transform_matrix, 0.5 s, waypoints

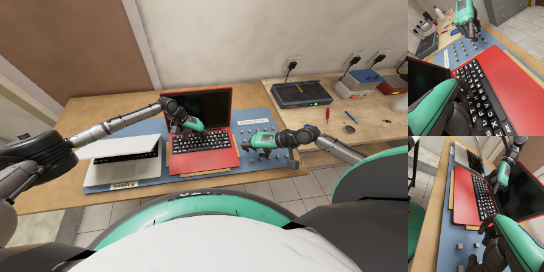R 305 -250 912, 1 0 -100, 50 87 0, 28, tips 16 17 106, 16 76 108, 6 44 74, -10 40 66, -22 39 60. L 404 -2 903, -13 12 -98, -6 99 13, 29, tips 16 -18 107, 15 -80 111, 6 -44 74, -10 -40 66, -22 -39 60. Base. Head -7 58. Camera 73 -8 1465, 53 -6 -85, -11 -99 0
right matrix: -0.866 0.500 0.012 0.305 0.500 0.866 -0.004 -0.250 -0.013 0.003 -1.000 0.912; gripper: 0.028; thumb: 0.016 0.017 0.106; index: 0.016 0.076 0.108; middle: 0.006 0.044 0.074; ring: -0.010 0.040 0.066; little: -0.022 0.039 0.060
left matrix: -0.989 -0.062 -0.132 0.404 -0.078 0.990 0.117 -0.002 0.124 0.126 -0.984 0.903; gripper: 0.029; thumb: 0.016 -0.018 0.107; index: 0.015 -0.080 0.111; middle: 0.006 -0.044 0.074; ring: -0.010 -0.040 0.066; little: -0.022 -0.039 0.060
base: 0.000 0.000 0.000
head: -0.114 1.004

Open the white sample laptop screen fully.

right matrix: -0.866 0.500 0.013 0.300 0.500 0.866 -0.004 -0.236 -0.014 0.003 -1.000 0.912; gripper: 0.025; thumb: 0.016 0.020 0.106; index: 0.016 0.073 0.108
left matrix: -0.990 -0.062 -0.129 0.401 -0.077 0.990 0.119 0.007 0.120 0.127 -0.985 0.917; gripper: 0.028; thumb: 0.015 -0.017 0.107; index: 0.015 -0.077 0.109; ring: -0.010 -0.041 0.066; little: -0.021 -0.039 0.060
base: 0.000 -0.001 0.000
head: -0.113 1.003
